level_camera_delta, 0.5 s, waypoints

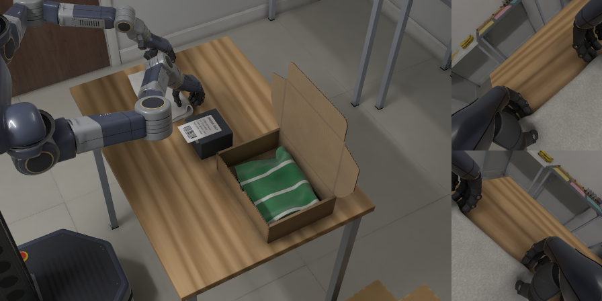R -127 1349 1420, -8 100 0, 79 7 61, 32, tips 15 24 124, 21 71 126, 4 70 125, -13 70 122, -28 70 109. L -218 1348 1584, -6 100 -7, -93 -8 -36, 30, tips 15 -24 124, 21 -70 125, 4 -68 125, -12 -67 121, -28 -68 109. Base. Camera 1380, 0 75 66, 100 0 0

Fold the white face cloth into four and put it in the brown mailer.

R494464502500492500502t500498500i500502499m500502500r500503500l500505500 L493457505500500500501t500500500i500500500m500498500r500497500l501496500 B500500500
